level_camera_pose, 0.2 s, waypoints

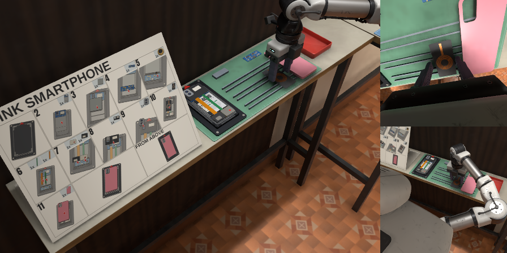R 270 757 919, 0 100 0, 76 0 65, 55. Base. Camera 783, 0 74 68, 100 -1 0
R568689480500600500576500565055 B500500500

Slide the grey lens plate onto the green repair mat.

R561687478500600500576500565028
